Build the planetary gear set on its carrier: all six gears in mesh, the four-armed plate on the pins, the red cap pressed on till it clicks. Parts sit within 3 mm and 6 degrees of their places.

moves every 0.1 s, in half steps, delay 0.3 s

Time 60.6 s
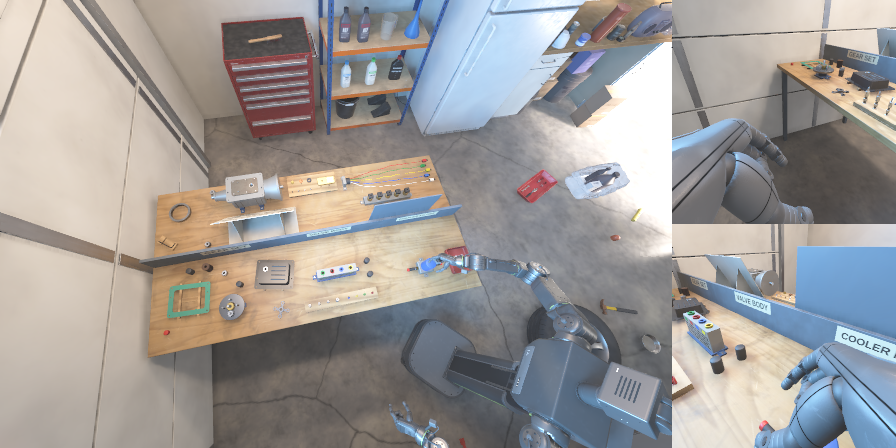C568 R640815322448577463442500581030t513510604i512569605m505536562r492534555l482533550e750791308 L580815172491578563599500514029t513490605i512432606m505464562r492466555l482467550e632734098

B490493503
B495496502
B497497502
B495492503
B490483505
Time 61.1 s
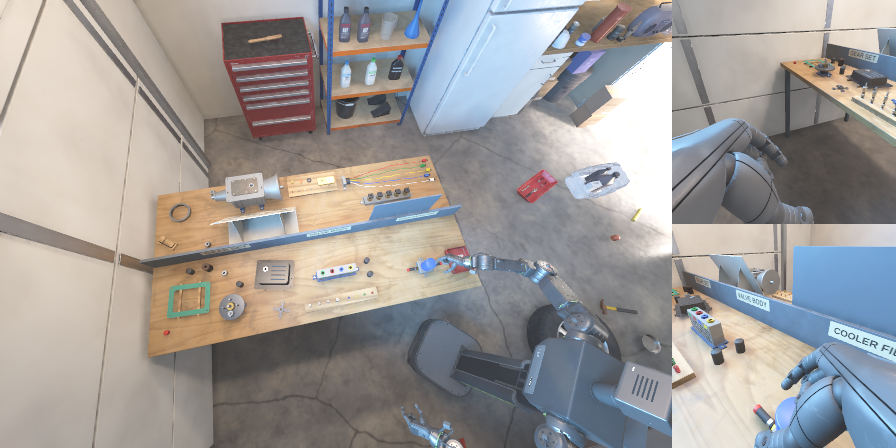C568 R648815321448577462440500580030t513510604i512569605m505536562r492534555l482533550e759791310 L591815170490578562599500516029t513490605i512432606m505464562r492466555l482467550e647734097

B484473508
B479465510
B475459512
B472453514
B469448516
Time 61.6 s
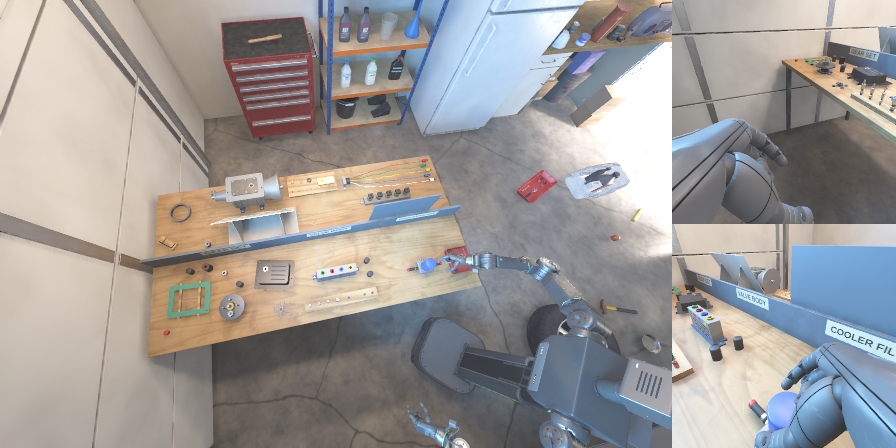C568 R654816324450577461439500579030t513510604i512569605m505536562r492534555l482533550e765791314 L599816171489577562598499518029t513490605i512432606m505464562r492466555l482467550e656734099

B467445517
B466443518
B465442518
B466443518
B467445517
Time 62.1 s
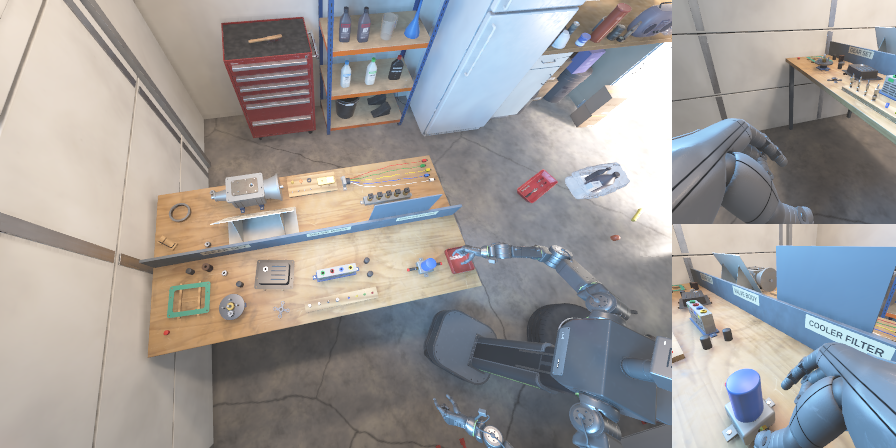C568 R676815334452577458434500575030t513510604i512569605m505536562r492534555l482533550e786791330 L630815178485578561597500524029t513490605i512432606m505464562r492466555l482467550e689734109

B469448516
B471453514
B475459513
B479466511
B484473508
